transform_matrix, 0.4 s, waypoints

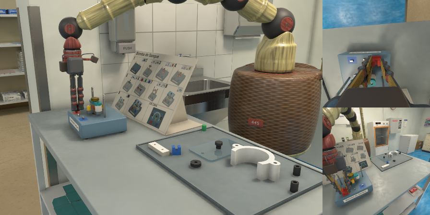R 653 -540 96, 1 -1 -100, -38 -93 0, 25. Camera 1337 393 401, -76 -58 -28, -61 79 0
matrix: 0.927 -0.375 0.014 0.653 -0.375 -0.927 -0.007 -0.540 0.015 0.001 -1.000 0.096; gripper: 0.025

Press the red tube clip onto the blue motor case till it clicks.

matrix: 0.924 -0.383 0.011 0.653 -0.383 -0.924 -0.001 -0.541 0.010 -0.003 -1.000 0.088; gripper: 0.013
